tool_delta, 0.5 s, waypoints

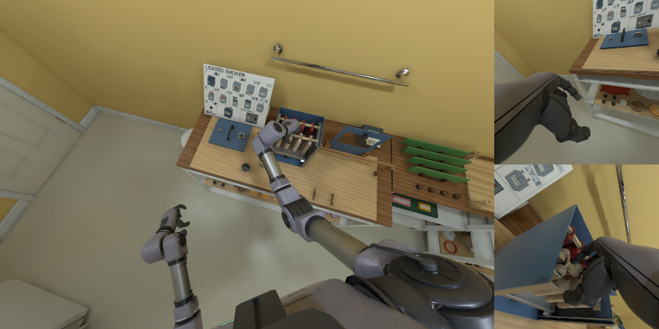R 218 707 429, 48 88 -7, 40 -14 90, 34, tips 15 12 124, 23 78 126, 5 45 64, -12 43 56, -28 40 52. L -291 809 56, 25 96 11, 45 -1 -89, 36, tips 15 -11 124, 24 -81 126, 5 -43 74, -11 -40 66, -27 -38 59. Base. Camera 935, 0 93 36, 100 0 0

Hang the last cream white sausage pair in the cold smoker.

R502500504500500500486t501502500i500498500m500500500r500500500l500500499 L500500500500500500499t500501500i500500500m500500499r500500499l500500500 B500500500
